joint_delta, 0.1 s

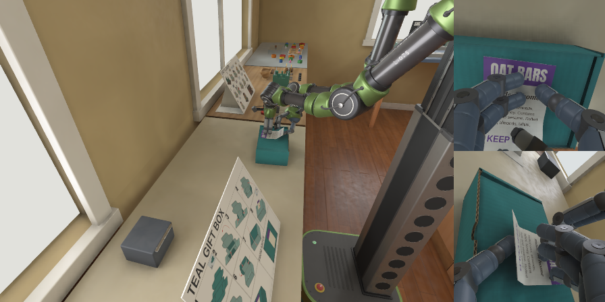R joints 34 -6 85 35 -107 -65, 416 -220 962, 50 80 -34, 69 -13 71, 20, tips 0 -21 145, 12 16 146, -12 16 147. L joints -43 26 57 36 -55 119, 476 -229 947, 3 -5 -100, -1 -100 5, 10, tips 0 15 145, 12 -14 146, -12 -11 146. Torso joints 823. Base. Camera 460 844 1554, 17 -81 -57, -98 -19 -3

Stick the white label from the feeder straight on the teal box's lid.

R501504500490468526499t500501499i500500500m500500500 L501497487506512487510t500500500i500499500m500482506 B500500500
